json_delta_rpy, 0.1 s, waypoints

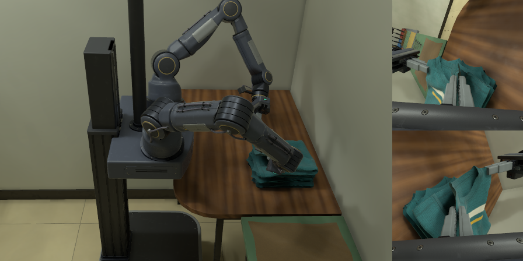R 464 -152 135, -7 81 -58, 31 57 76, 4. L 430 12 148, -16 -81 -57, -28 59 -76, 4. Base. Camera 118 -1476 1163, 4 82 -57, 100 -3 3

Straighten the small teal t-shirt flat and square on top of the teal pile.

{"right": {"position": {"x": -4.9, "y": -2.6, "z": -16.6}, "rotation": {"roll": -2.1, "pitch": -4.8, "yaw": 1.5}, "grip": 0.05}, "left": {"position": {"x": -7.5, "y": 0.5, "z": -22.8}, "rotation": {"roll": 0.8, "pitch": -3.5, "yaw": -0.5}, "grip": 0.00}, "base": {"forward": 0.0, "left": -0.1, "turn_left": 0.0}}
